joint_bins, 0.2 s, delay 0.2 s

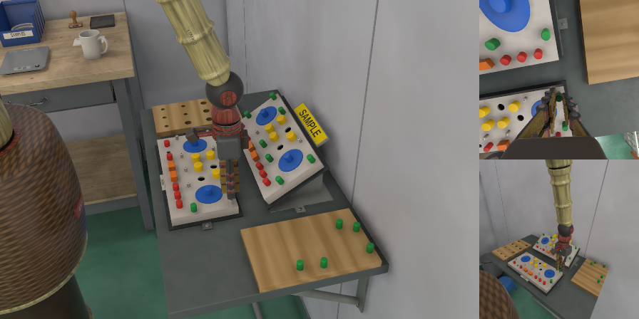R joints -10 29 44 86 1 21 7, 543 91 79, -1 0 -100, 4 -100 0, 13. Torso joints 430. Base. Camera 547 -825 848, 2 80 -60, 100 -6 -4

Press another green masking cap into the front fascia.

128 134 129 124 128 124 128 0 128 128 128 128
